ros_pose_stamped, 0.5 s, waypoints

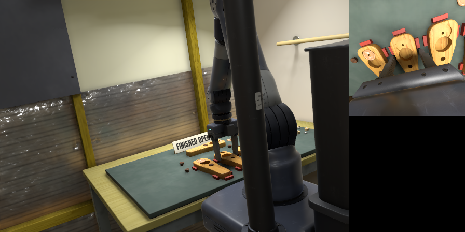R 377 -91 44, -1 0 -100, -2 -100 0, 66. Base. Camera -515 540 437, 88 -44 -20, -47 -87 -15
pose: {position: {x: 0.3768, y: -0.0907, z: 0.0443}, orientation: {x: -1.000, y: 0.010, z: 0.003, w: 0.002}}
gripper: {position: 0.0659}
base: {forward: 0.0000, left: 0.0000, turn_left: 0.000}

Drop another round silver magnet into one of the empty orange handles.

pose: {position: {x: 0.3701, y: -0.0791, z: 0.1599}, orientation: {x: -0.969, y: -0.248, z: 0.002, w: 0.000}}
base: {forward: -0.0001, left: 0.0001, turn_left: 0.000}
